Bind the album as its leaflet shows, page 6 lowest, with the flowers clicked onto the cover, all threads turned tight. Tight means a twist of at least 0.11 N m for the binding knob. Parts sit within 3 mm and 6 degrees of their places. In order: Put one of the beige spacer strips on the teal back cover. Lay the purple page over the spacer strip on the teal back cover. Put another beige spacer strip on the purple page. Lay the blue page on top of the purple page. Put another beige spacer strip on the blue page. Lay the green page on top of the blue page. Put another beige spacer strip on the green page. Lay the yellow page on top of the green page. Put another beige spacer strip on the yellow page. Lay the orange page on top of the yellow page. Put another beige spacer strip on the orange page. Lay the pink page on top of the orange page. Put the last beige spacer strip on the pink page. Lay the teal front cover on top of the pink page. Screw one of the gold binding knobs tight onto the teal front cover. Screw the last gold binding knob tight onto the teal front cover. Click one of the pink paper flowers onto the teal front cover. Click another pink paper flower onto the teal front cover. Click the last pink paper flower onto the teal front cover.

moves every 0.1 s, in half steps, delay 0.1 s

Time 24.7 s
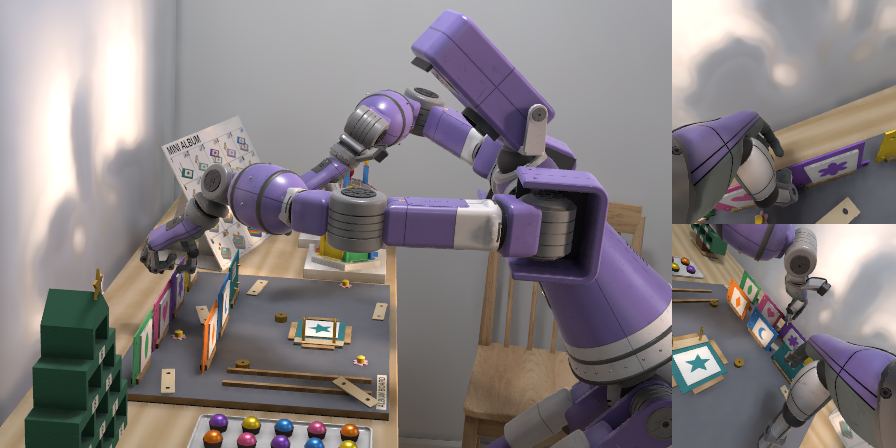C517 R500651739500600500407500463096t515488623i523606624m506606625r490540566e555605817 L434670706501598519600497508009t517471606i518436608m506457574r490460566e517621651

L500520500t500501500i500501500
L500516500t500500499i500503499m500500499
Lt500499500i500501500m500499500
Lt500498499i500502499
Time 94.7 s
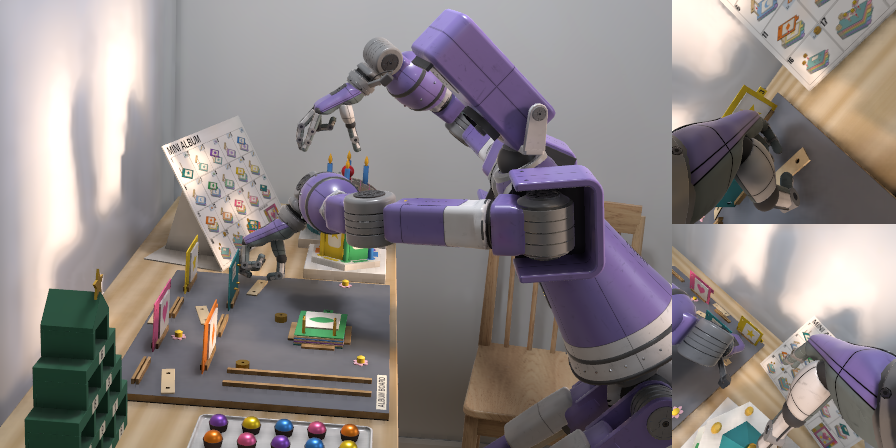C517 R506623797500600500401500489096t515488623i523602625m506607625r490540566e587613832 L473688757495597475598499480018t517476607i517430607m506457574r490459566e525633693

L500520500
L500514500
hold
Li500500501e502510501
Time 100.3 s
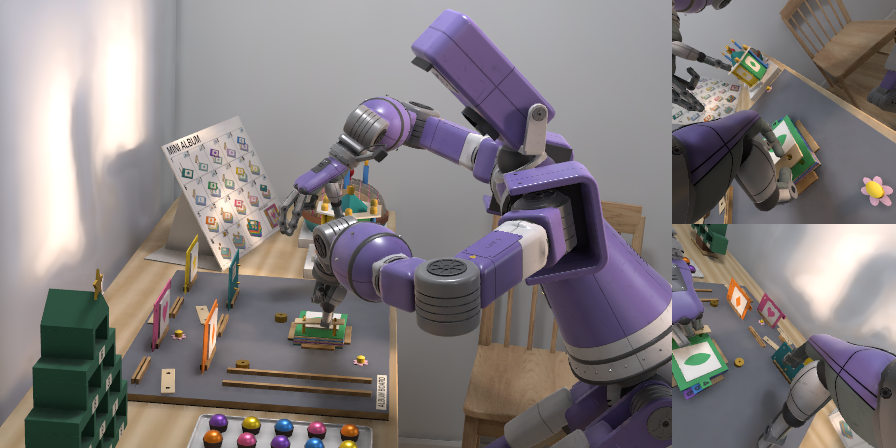C517 R500651739500600500407500463096t515488623i523602625m506607625r490540566e553613817 L507681685481598502489500401009t518470607i518437608m506455564r490457556e549632596

hold
L500508500501500504500
L500516500500500506500
L502518501501500504500
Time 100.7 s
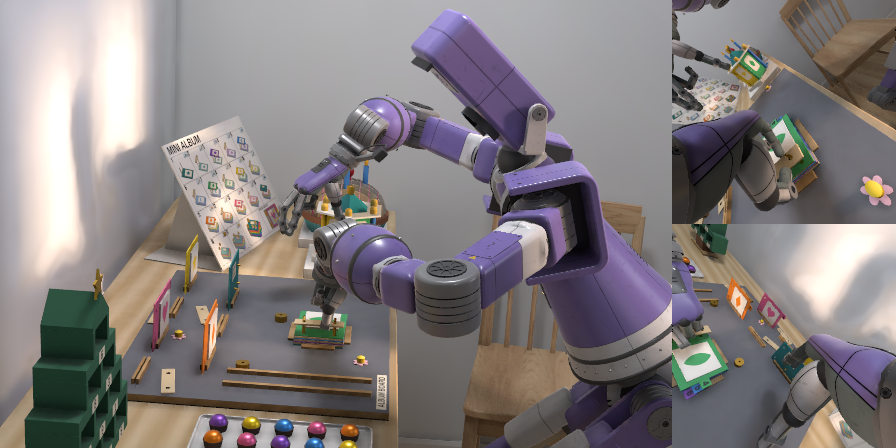C517 R500651739500600500407500463096t515488623i523602625m506607625r490540566e553613817 L507682685479598503489500401009t518470607i518437608m506455564r490457556e549632596

L502516501501500504500
hold
L500504500
hold
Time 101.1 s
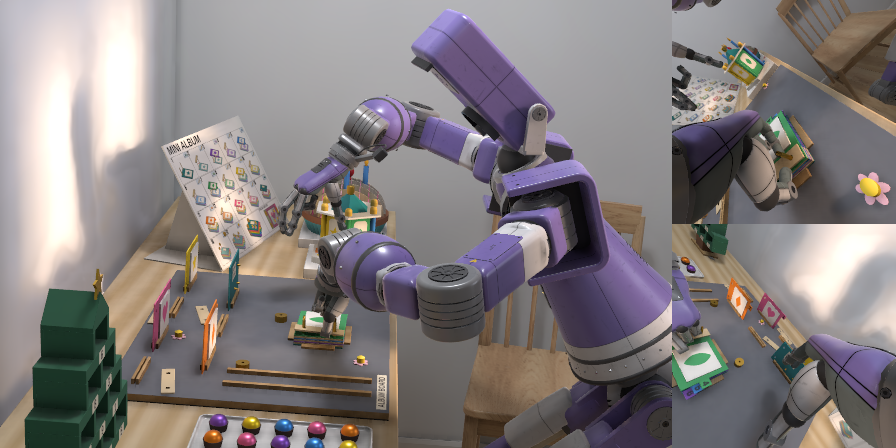C517 R500651739500600500407500463096t515488623i523602625m506607625r490540566e553613817 L507685685476597503489500401009t518470607i518437608m506455564r490457556e550634596

hold
Lt500497499i501503499
L500502500t500499500i500501500
Lt500501500i500499500
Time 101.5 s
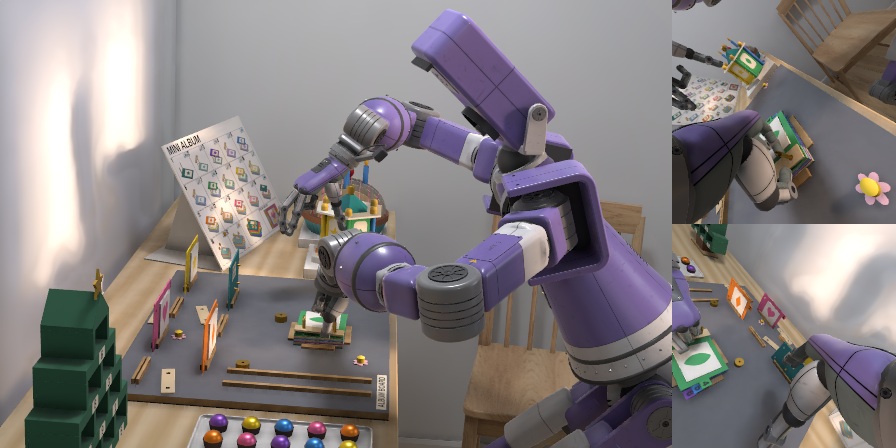C517 R500651739500600500407500463096t515488623i523602625m506607625r490540566e553613817 L507685685476597503489500401009t518470607i518437608m506455564r490457556e550634596

Lt500502500
L500488500t500503500i500497500
L498470499500498500500t499504500i499495500m500501504r500501504
L495446503500496500500m500500506r500501505
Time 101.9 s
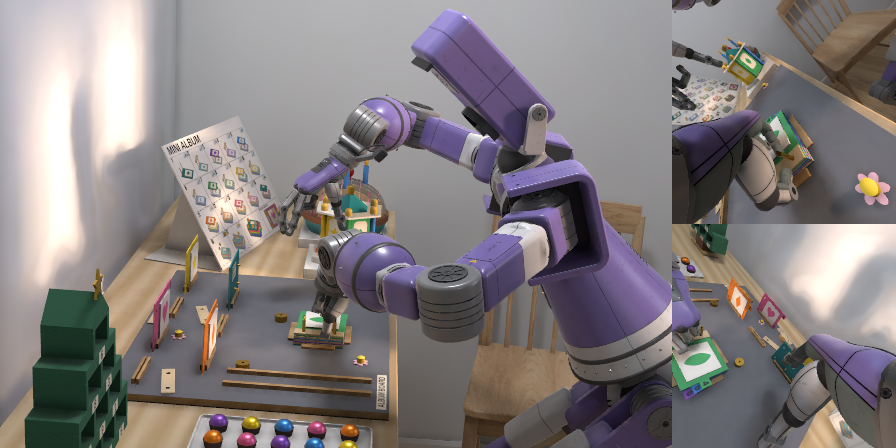C517 R500651739500600500407500463096t515488623i523602625m506607625r490540566e553613817 L507685685476597503489500401011t518472607i518436608m506455564r490457556e550634596

L487432511501492496500m500500506r500501505
L459442535507474489500m500500505r500501505e462478527
L428460557513454483500m500501504r500501504
L413474570516442479500m500501503r500501503
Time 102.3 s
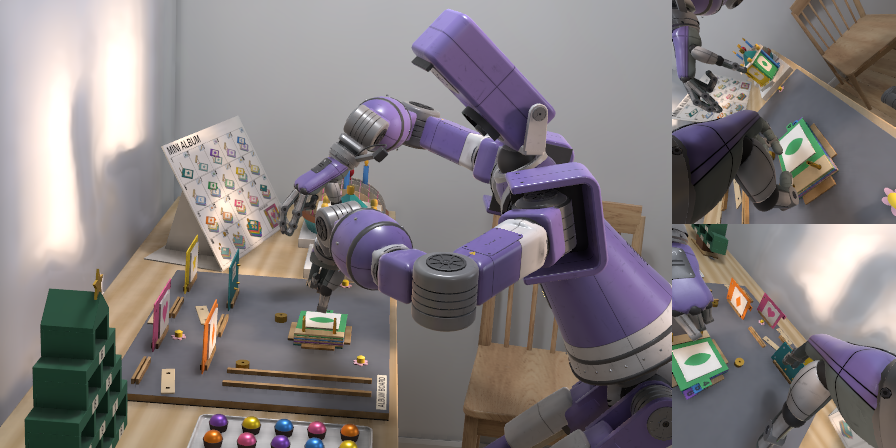C517 R500651739500600500407500463096t515488623i523602625m506607625r490540566e553613817 L503672688479598503499503400016t517474607i517432608m506455571r490459563e546629598

L408484572518438480500
L408488570518438480500m500500501r500500501
R500500500 L408488572518438480500m500500501
L407488574517438482500e450498578
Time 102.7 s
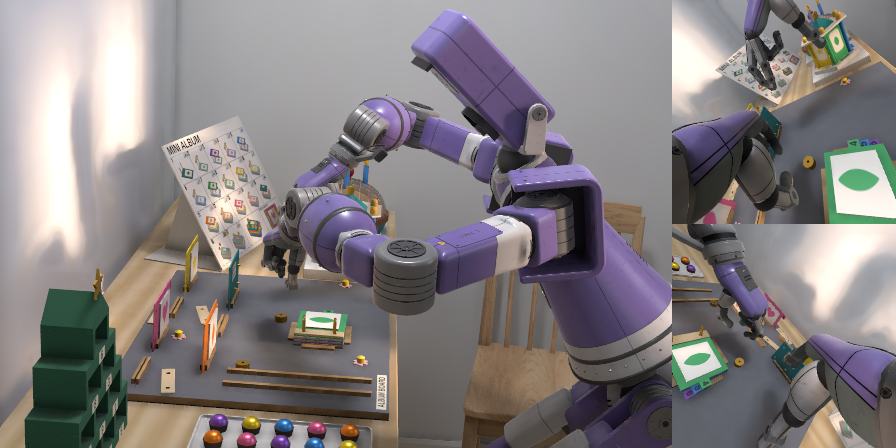C517 R500651739500600500407500463096t515488623i523602625m506607625r490540566e553613817 L485668703493599509543511410015t517475607i517431608m506456574r490460566e533630612

L408488570517440482500e455496581
L411490569517440482500e460496586
L410490571518438480500e463494598
L411490569518438480500e470494604
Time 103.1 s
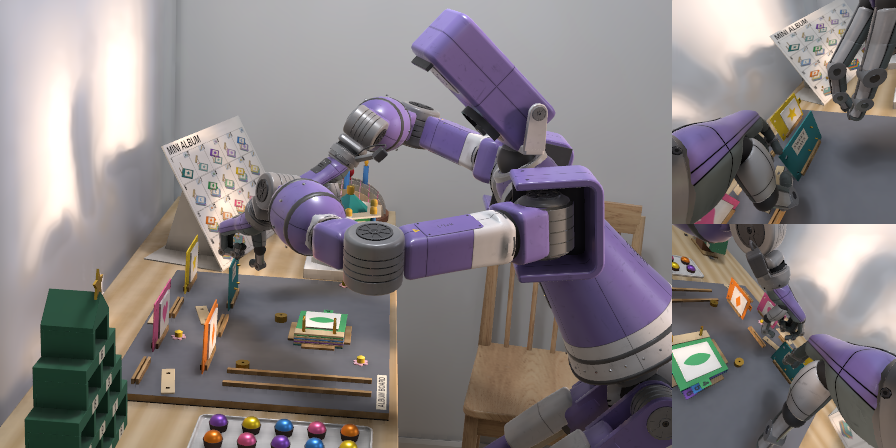C517 R500652739500600500407500463096t515488623i523602625m506607625r490540566e553613817 L465665719502598521579511440015t517475607i517431608m506457574r490460566e522629630

L413490568515440481500e478490610
L421492563515444483500e483486618
L428492559512450485500
L437496547511458489500
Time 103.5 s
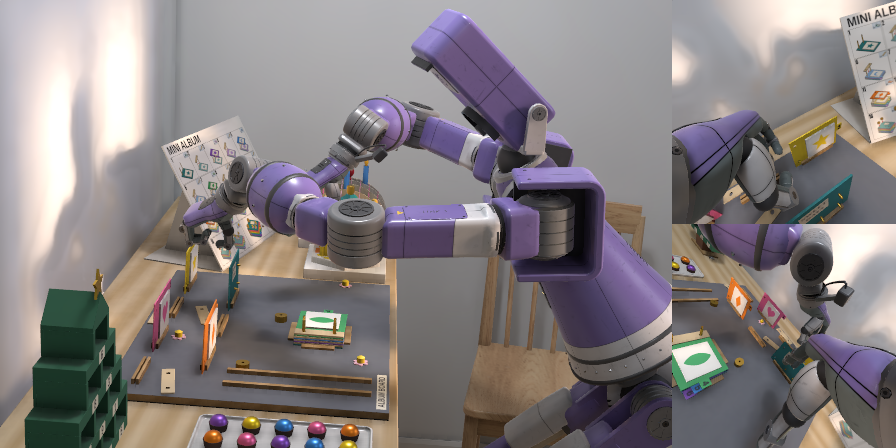C517 R500652739500600500407500463096t515488623i523602625m506607625r490540566e553613817 L447663734506594534598501480015t517475607i517431608m506457574r490460566e517626655

L450504540509464490500
L468520525505476495500e510488577
L487530511502490499500
L494522500
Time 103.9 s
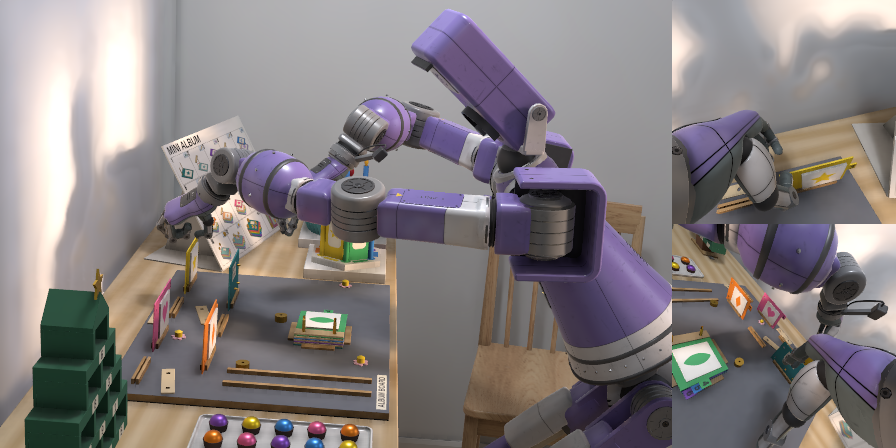C517 R500651739500600500407500463096t515488623i523602625m506607625r490540566e553613817 L437664743504591542600493505015t517475607i517431608m506457574r490460566e519623677

L498512501500498500500
hold
L500500500499500502500
hold
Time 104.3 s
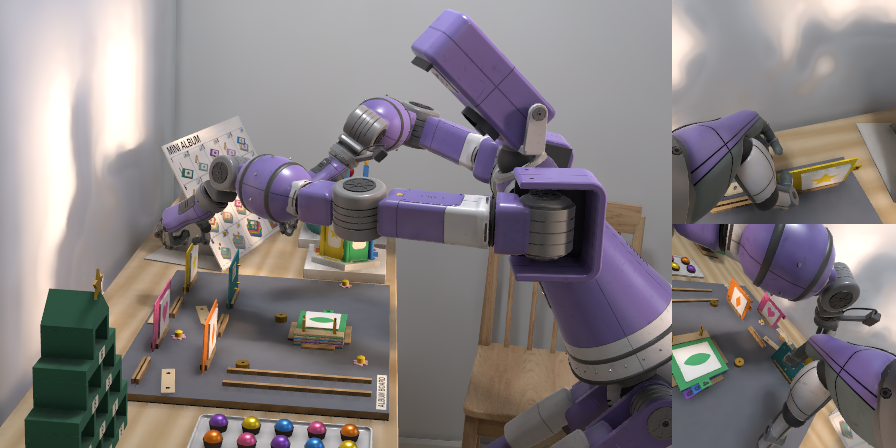C517 R500652739500600500407500463096t515488623i523602625m506607625r490540566e553613817 L436667744503591542599493507015t517475607i517431608m506457574r490460566e519624679

hold
L501512498t500497500i500503500
L503522497t501495500i501505500
L502526499
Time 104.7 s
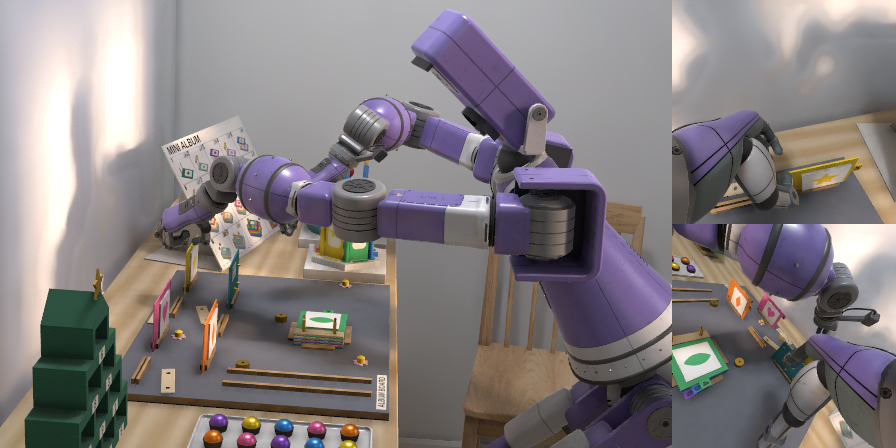C517 R500651739500600500407500463096t515488623i523602625m506607625r490540566e553613817 L436667743503591542600494507015t517474607i517432608m506457574r490460566e519625678

L501526498i500504500
L500522500t500498500i500502500
L500514500t500502499
L500508500t500499498i501504498m500500499r500500499
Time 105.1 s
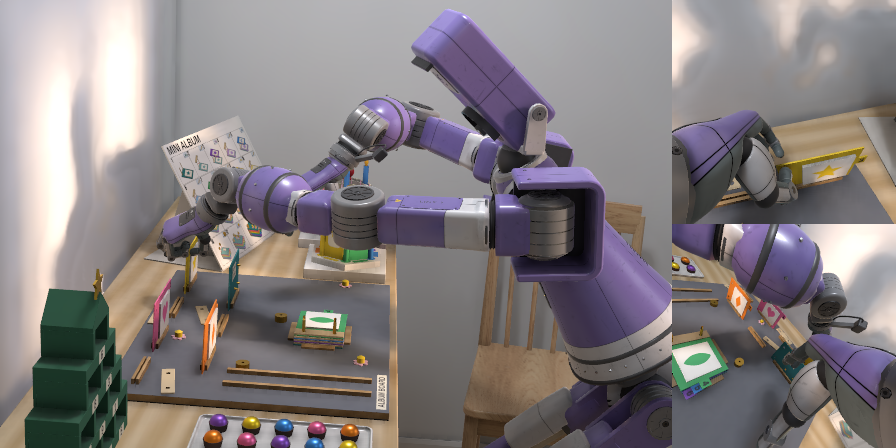C517 R500652739500600500407500463096t515488623i523602625m506607625r490540566e553613817 L436673743503591542600494507007t518469607i518437608m506457574r490460566e519628677

Lt500501500i500501500m500499500r500501500
Lt500497499i500503499m500500499r500500499
Lt500499501i500498501m500500501r500500501
Lt500498501i500502501
Lt500496501i500504501
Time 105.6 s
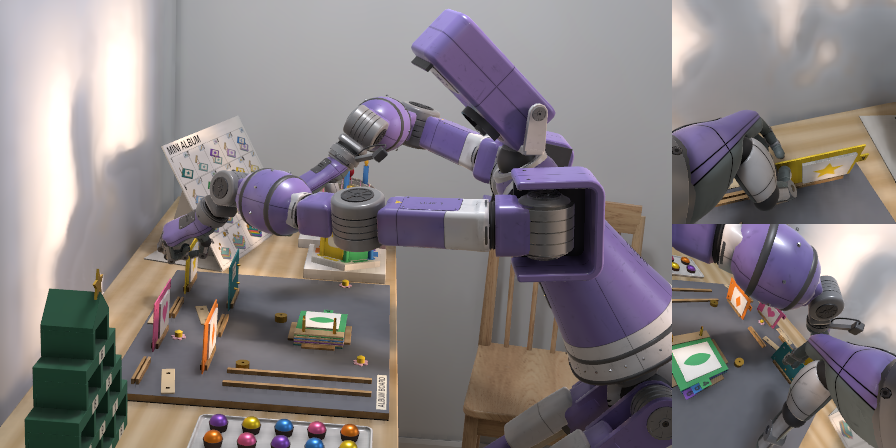C517 R500652739500600500407500463096t515488623i523602625m506607625r490540566e553613817 L436674743503591542600494507005t518468606i518439607m506457574r490460566e519628677

Lt500495500
Li501506500
Li501506500
Lt500499500i501506499
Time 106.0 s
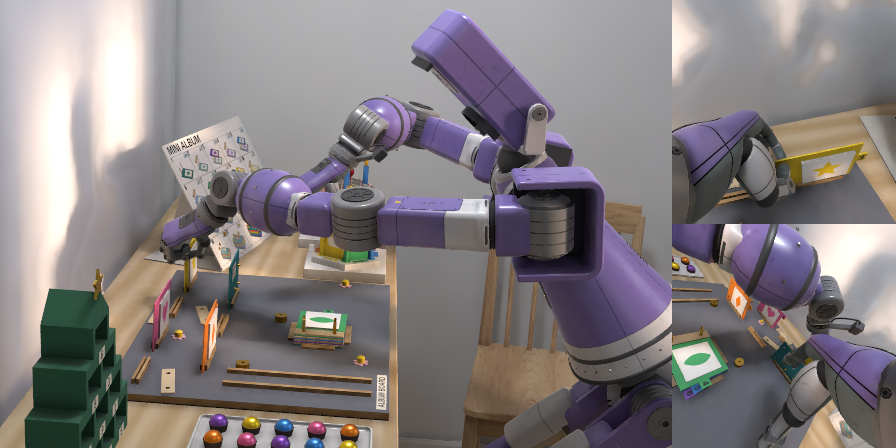C517 R500652739500600500407500463096t515488623i523602625m506607625r490540566e553613817 L436674743503591542600494507000t518464606i519444608m506457574r490460566e519628677

Lt500498500
Lt500502500i500501500
Lt501495496i501506496m500500499r500500498
Lt502488492i503512491m500500497r500500497
L500498500t502483489i503516488r500500497
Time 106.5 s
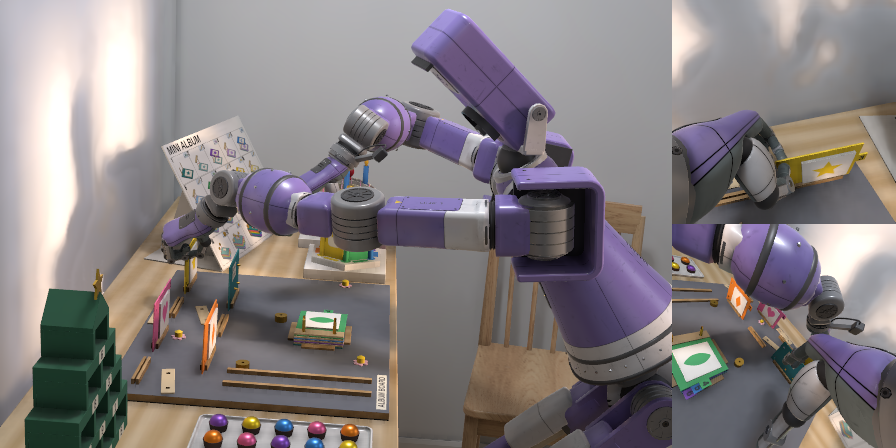C517 R500652739500600500407500463096t515488623i523602625m506607625r490540566e553613817 L436674743503591542600494507000t518463606i519449608m506457574r490460566e519628677

L500486500t502484491i503514490m500500497r500500497
L500470500t502483490i503515489m500500497r500500497
L500446500i503516489m500500497r500500497
L502424499m500500497r500500497
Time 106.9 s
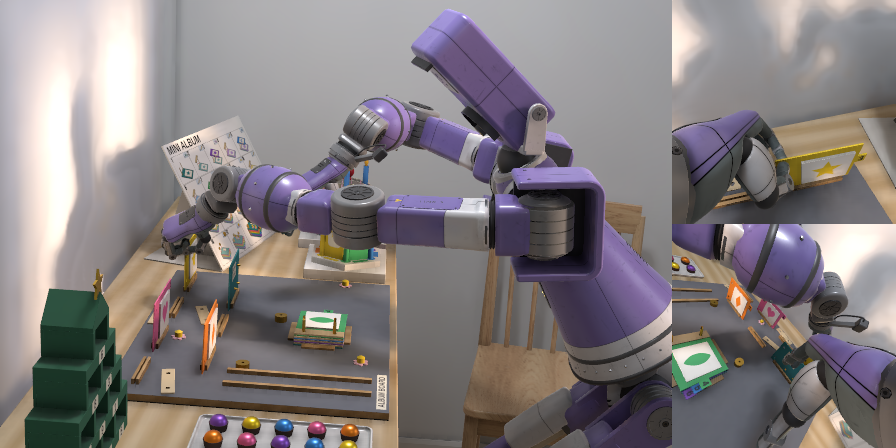C517 R500652739500600500407500463096t515488623i523602625m506607625r490540566e553613817 L436671743503591542600494507000t518462605i520449607m506456570r490460562e519627677

L510404486504498493500m500500497r500499497e495444480
L519398468507496483500e498440462
L540426436515490467500m500500497r500499498e489460425
L560464411521486452500
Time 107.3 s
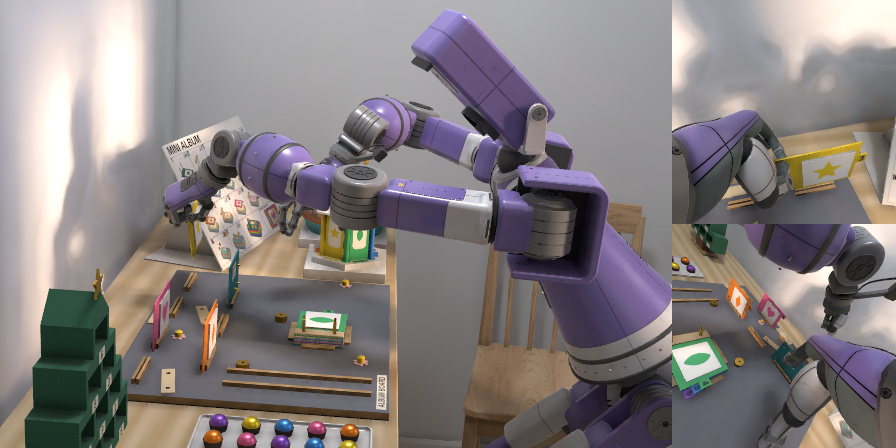C517 R500652739500600500407500463096t515488623i523602625m506607625r490540566e553613817 L438651740507589544599488509000t518462606i520450608m506456567r490459558e518616673

L568492394523484444500
R497498495499500502500 L572506389526484441500m500499498r500499499
R490488476501496511500 L574514389526484441500
R480476451503492519500 L573514393524486442500
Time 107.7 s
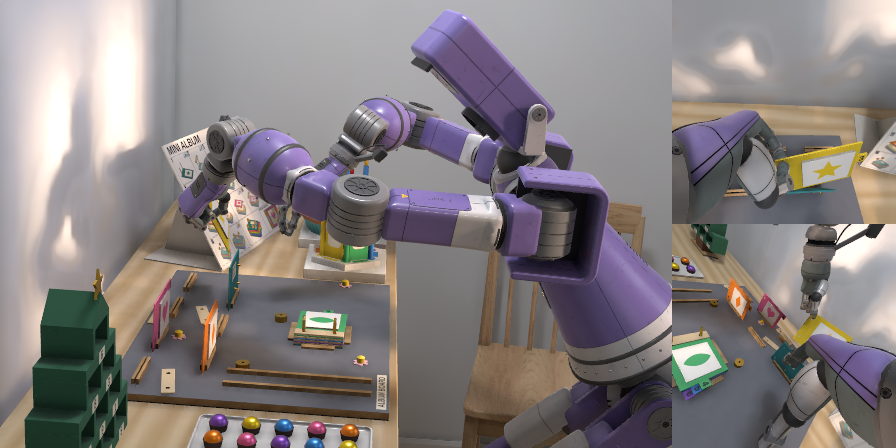C517 R500651738500600500407500463096t515488623i523602625m506607625r490540566e553613817 L453647720531573561586451515000t518462606i520450608m506456564r490458557e517618648

R469462425505490528500 L570514397523486444500e533538403
R462454411506490533500 L565514408522486448500e536532414
R461454408505488535500 L558514416521488454500e537530425
R465460416505488535500 L548512430517490461500
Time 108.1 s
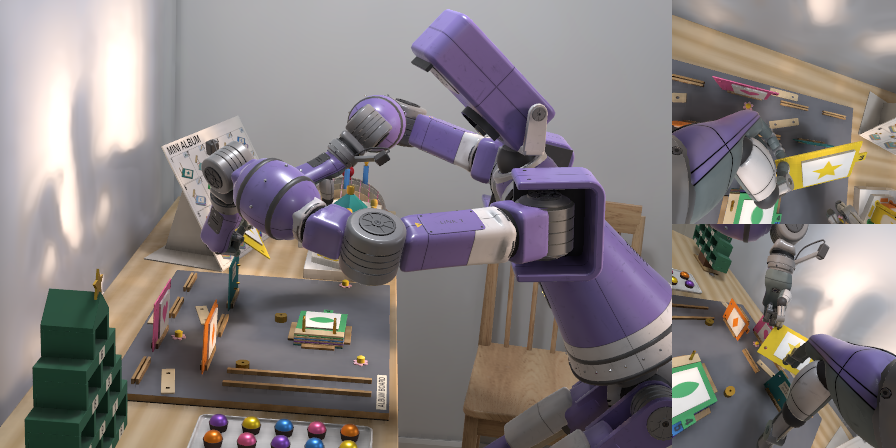C517 R493644724481598502411484457096t515488623i523602625m506607625r490540566e543609807 L469648699547545576558420511000t518462606i520450608m506455563r490458556e524626626

R470464428504490530500 L540510445513492468500
R474468437503490526500e472484451 L532508459511494476500
R478476451501492519500 L516504478506498487500
R485484465500496515500 L504502493
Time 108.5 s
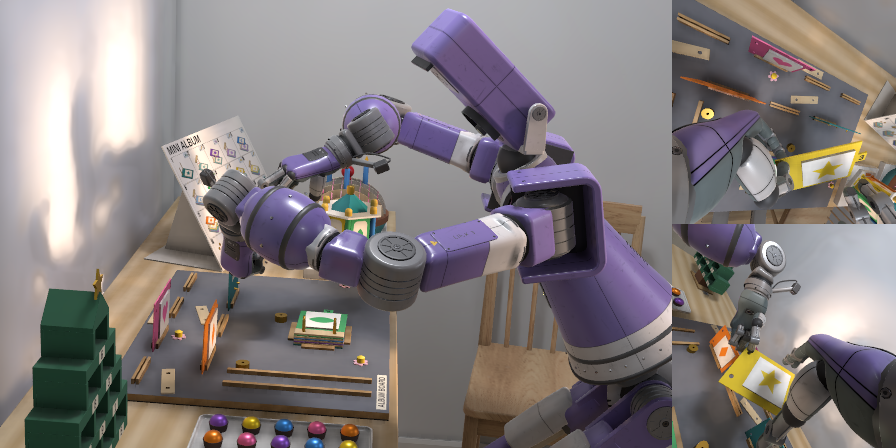C517 R485635708459591503421467449096t515488623i523602625m506607625r490540566e534605794 L478649687549525583537407505000t518462606i520450608m506455563r490458556e530631616

R491490481500498508500 L500500500
hold
hold
hold
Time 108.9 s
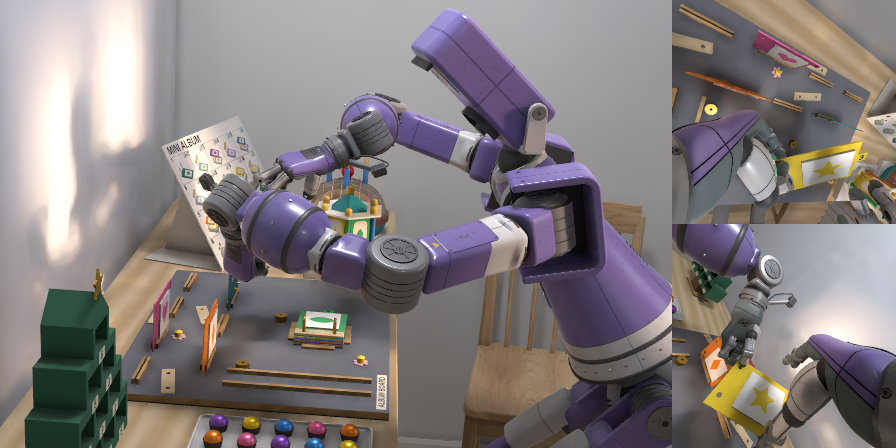C517 R483633702453588503424462447096t515488623i523602625m506607625r490540566e532605790 L478649686550523583536407505000t518462606i520450608m506455563r490458556e530631615

hold
R498522485501502496500
R495544472502502492500
R489556470502502492500
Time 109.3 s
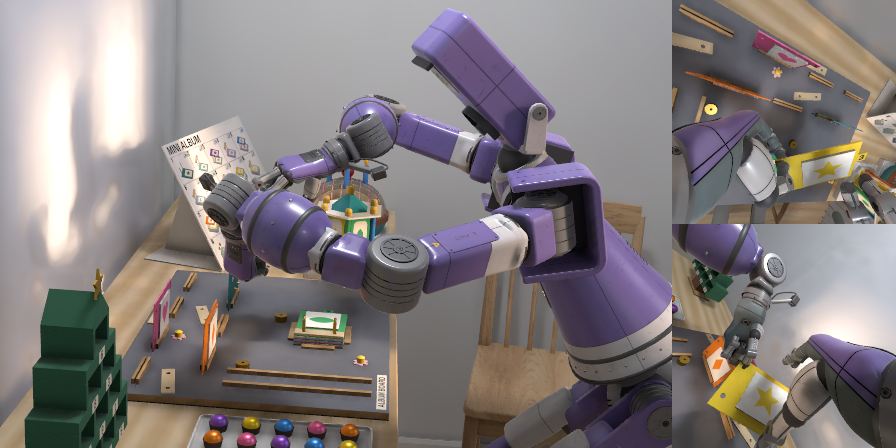C517 R483636701455589503423463448096t515488623i523602625m506607625r490540566e532605789 L478649686550524583536407505000t518462606i520450608m506455563r490458556e530631615

R486552482499502496500e487522480
R486542490
R488530499
R494516500500500500500
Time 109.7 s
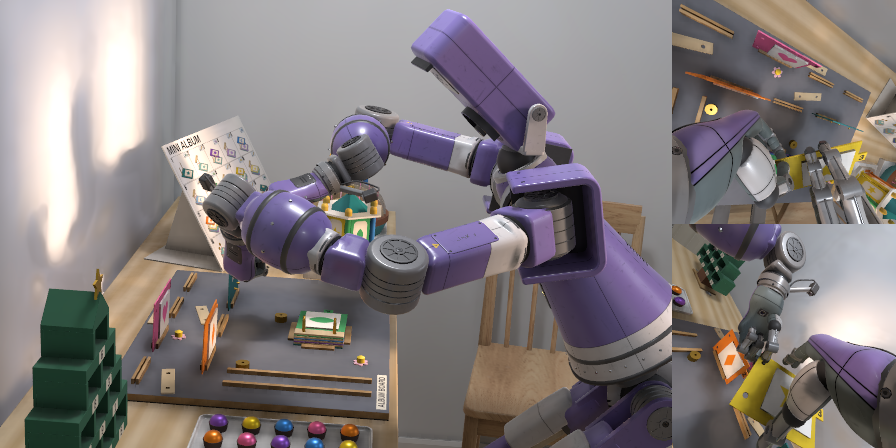C517 R480646697458591504422466448096t515488623i523602625m506607625r490540566e529610784 L478649686550524583536407505000t518462606i520450608m506455563r490458556e530631615

hold
hold
Rt500503501i501499500m500497500
Rt500505501i501497500m500494500
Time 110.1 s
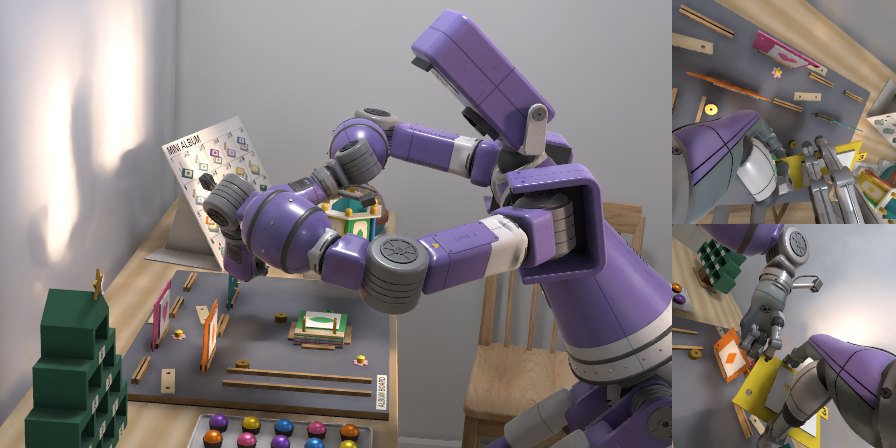C517 R479647697458591504422466448096t515488623i523602626m506607625r490540566e528612784 L478649686550524583536407505000t518462606i520450608m506455563r490458556e530631615

Ri500499500
Rt500505500i500505498m500494500
Rt499501500m500494500
Rm500494500
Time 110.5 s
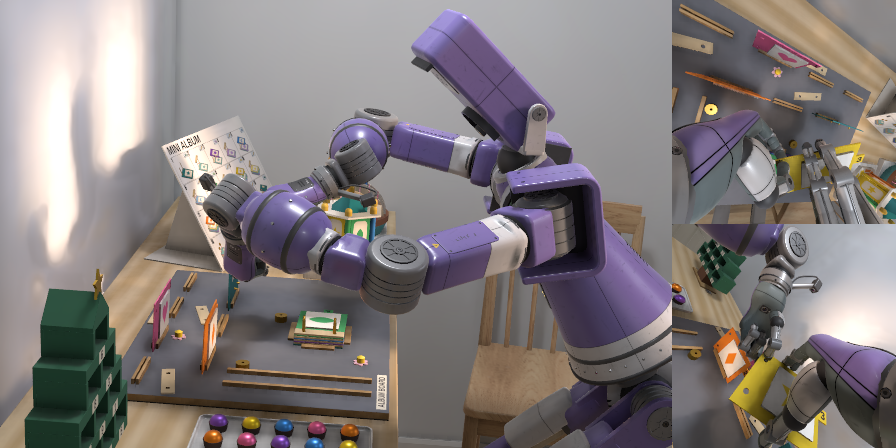C517 R479647697458591504422466448091t515493624i523599626m506599625r490540566e528612784 L478649686550524583536407505000t518462606i520450608m506455563r490458556e530631615

Rm500494501
Rt500504501m500499500
Rt500509502i500501500m500498501r500500499
Rt500513502i500499500m500495500r500500497
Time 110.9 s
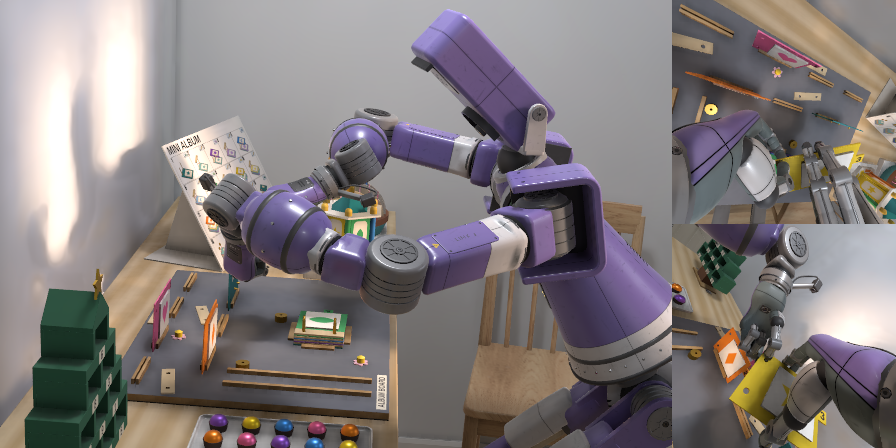C517 R479647697458591504422466448090t515493624i523600626m506596625r490540566e528612784 L478649686550524583536407505000t518462606i520450608m506455563r490458556e530631615

Rm500493500
Rr500500497
Rm500492500r500500497
Ri500499501
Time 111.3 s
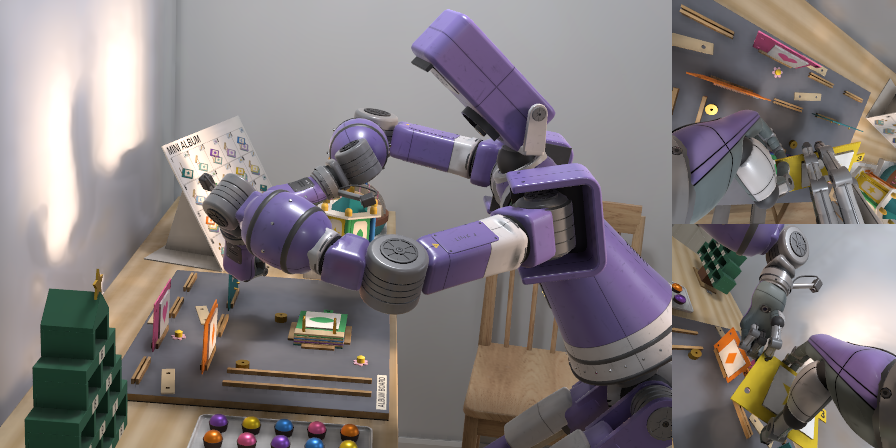C517 R479647697458591504422466448087t515496625i523599626m506597625r490540562e528612784 L478649686550524583536407505000t518462606i520450608m506455563r490458556e530631615

Rr500500497
Lt502487492i503512491
Rr500501497 Lt501496498i501505498
Lt500501500i500500501
Lt500501500i500499500
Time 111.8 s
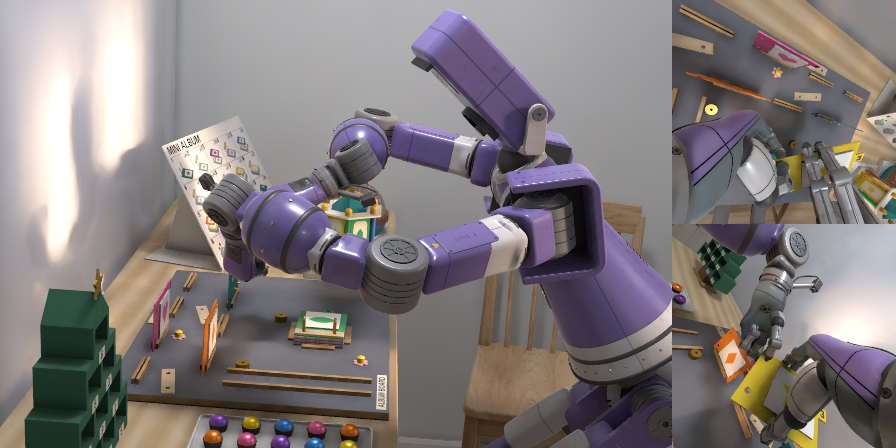C517 R479647697458591504422466448087t514496625i523600626m506597625r490541558e528612784 L478649686550524583536407505000t518462606i520450608m506455563r490458556e530631615

Rt501509502r500501498 Lt500502500i500498500
Lt500502500i500497500
Lt500506500i499493500m500500502r500501501
Lt499507500i498490499m500501506r500501505
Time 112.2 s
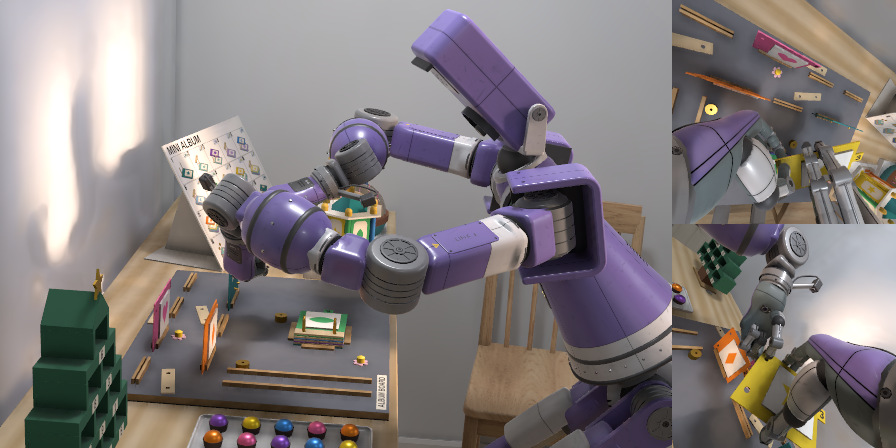C517 R479647697458591504422466448087t515496625i523600626m506597626r490542556e528612784 L478649686550524583536407505000t518465606i520447608m506455563r490458556e530631615

Lt500504500r500501505
Lt500500501i499496500m500500506r500501506
L499500498m500500506r500501505
L495498482m500500502r500501504
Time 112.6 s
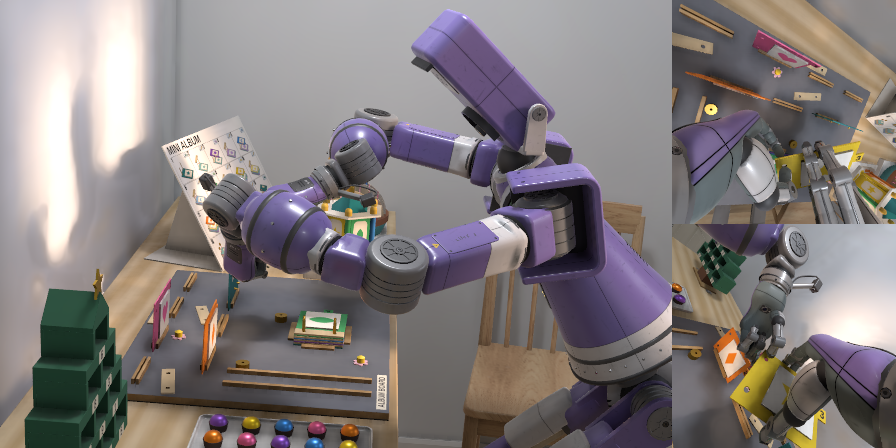C517 R479647697458591504422466448087t516496625i523600626m506597626r490542556e528612784 L478649686550524583536407505007t518469606i518438608m507456570r490459563e530631615

L489494464499502502500m500500502
L487492449499510510500m500500502
R502502499501502498500t499509501r500501500 L487490441497520520500
R511508499499508496500 L491492450495532532500
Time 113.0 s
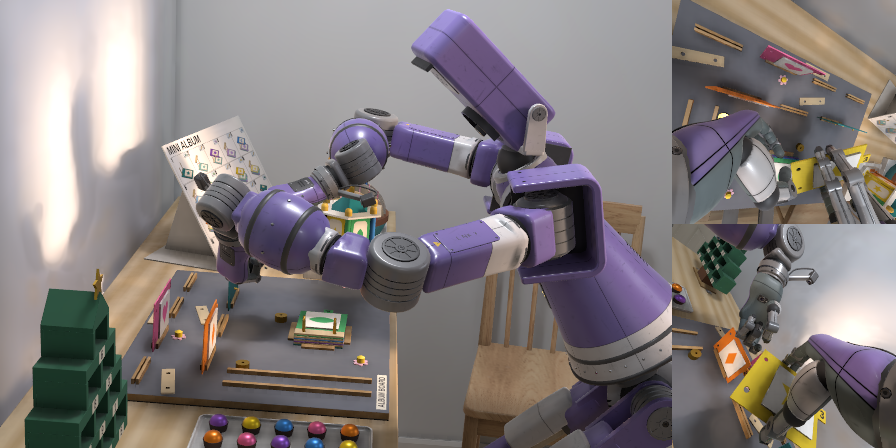C517 R479647697458591504421466448087t516496625i523600626m506597626r490542556e528612784 L476648677553527580541409503006t518469607i518437608m507457574r490460566e531630615

R522512496500516492500 L498494468495540542500
R536520495500526485500 L504496478492544545500
R548528492501534482500 L506496479492546545500
R558536491500542477500e483502439 L508496479494546546500e508488486
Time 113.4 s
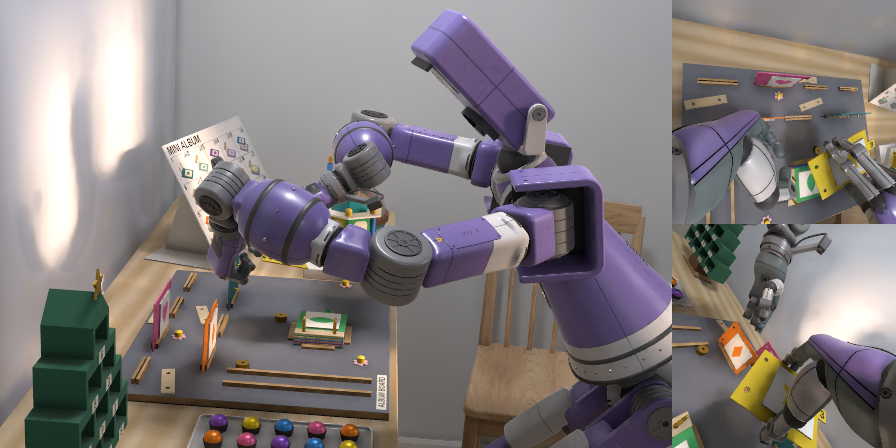C517 R486651697467594509412472461087t515496625i523600626m506597626r490543556e527612779 L476648669563548561566425491006t518469607i518437608m507457574r490460566e531627614

R562540492501546475500e485506434 L508496479494546546500e514486479
R560538492500544477500e488506437 L508498479492544544500e516494479
R554538492499540479500e493494442 L508498479494544544500
R541542495500532484500e497482458 L510498480494544546500
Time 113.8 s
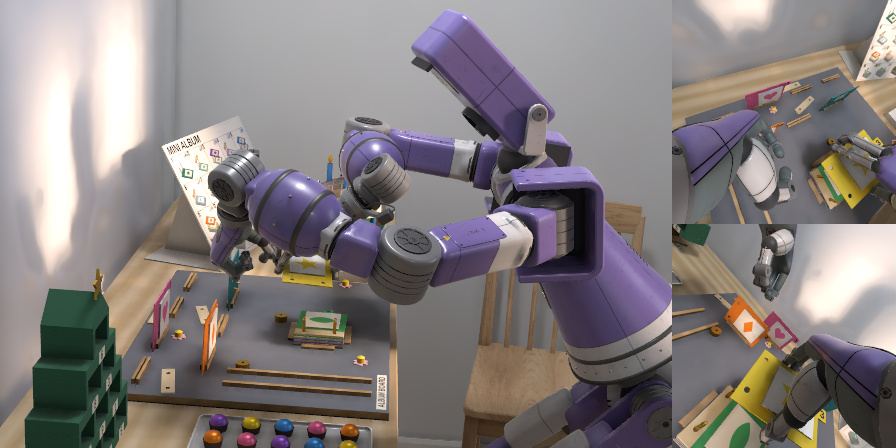C517 R500660695487598516401488492087t515496625i523600626m506597626r490543556e523613766 L478648663559572536581449469006t518469607i518437608m507457574r490460566e533625610

R528548497501522488500e499490466 L512498478494546546500
R515546500e498510485 L512498478492546544500
R504536499501504498500e498514493 L510496478494546546500
R502522501 L512500478494544544500
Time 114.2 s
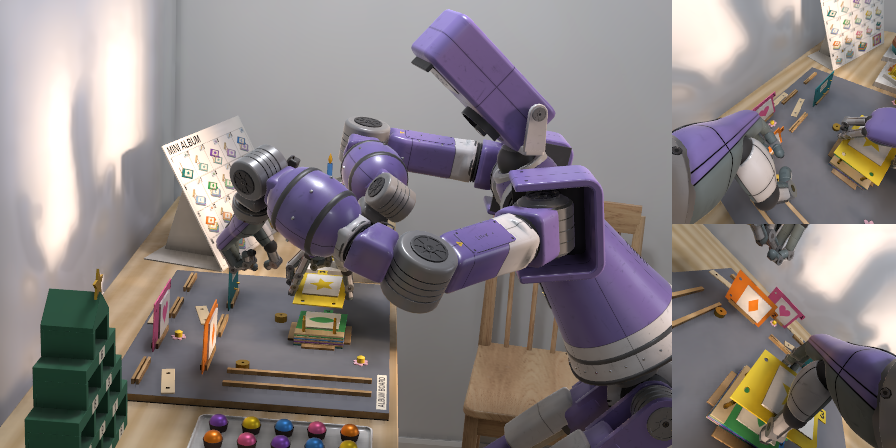C517 R505669695496598518400495506087t515496625i523600626m506597626r490543556e523612760 L479648658540591515578475443006t518469607i518437608m507457574r490460566e538626605

L512500478493540540500
R500500500 L512500480494536536500
Rt499508501i500498501 L509500484495532532500
L508502486497528528500
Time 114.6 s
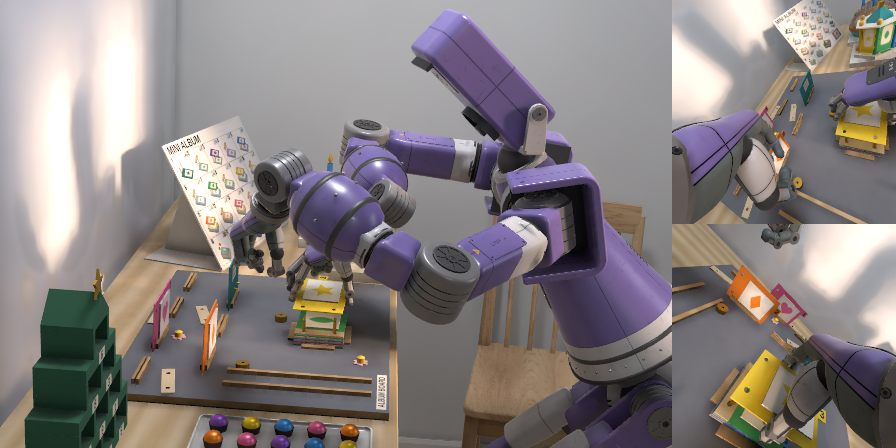C517 R505671695497598518400496506087t515496625i523600626m506597626r490543556e523614759 L481648653513599503563494423006t518469607i518437608m507457574r490460566e546627598

L507500489497522520500
L504500495499512510500
L501500498499504504500
hold
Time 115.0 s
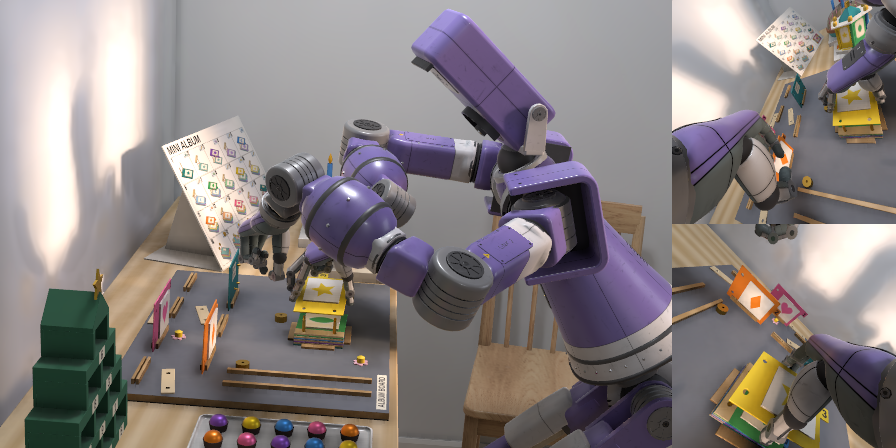C517 R505671694497598518400496506087t515495625i523598627m506596626r490543556e523614759 L481648651500600500553500415006t518469607i518437608m507457574r490460566e550628595

hold
R499510502496494501500
R501520504491490502500
R501522504491492502500
